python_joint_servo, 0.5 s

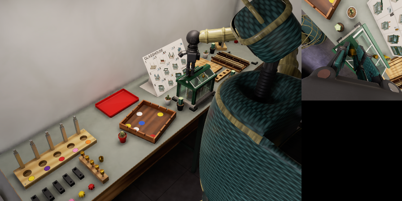R joints 109 64 63 106 -85 -79 -4, 706 -408 251, 0 0 -100, 68 -73 0, 23. Torso joints 806. Base. Camera -239 676 1134, 61 -49 -62, -63 -78 0
arm.servo_j([1.909, 1.123, 1.100, 1.849, -1.475, -1.373, -0.069])
arm.gripper.move(0.023)
torso.move(0.806)
base.move(0.000, 0.000, 0.000)

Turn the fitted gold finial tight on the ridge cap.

arm.servo_j([1.929, 1.119, 1.077, 1.853, -1.471, -1.364, 0.972])
arm.gripper.move(0.000)
